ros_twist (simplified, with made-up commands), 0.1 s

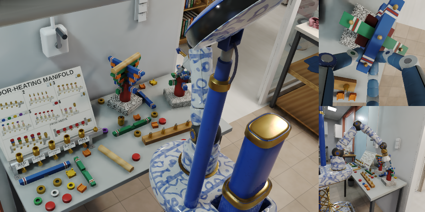R 486 -316 920, 30 -14 -94, -33 -94 4, 12, tips 0 -23 146, 10 6 144, -6 6 144. Base. Camera -528 791 1964, 56 -52 -64, -62 -78 9

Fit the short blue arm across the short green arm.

twist: {linear: {x: -0.001, y: -0.004, z: -0.011}, angular: {x: 0.00, y: 0.00, z: 0.00}}
gripper: {position: 0.000}
thumb: {thumb_x: 0.000, thumb_y: 0.000, thumb_z: 0.000}
index: {index_x: 0.000, index_y: 0.000, index_z: 0.000}
middle: {middle_x: 0.000, middle_y: 0.000, middle_z: 0.000}
cmd_vel: {linear: {x: 0.000, y: 0.000}, angular: {z: 0.00}}
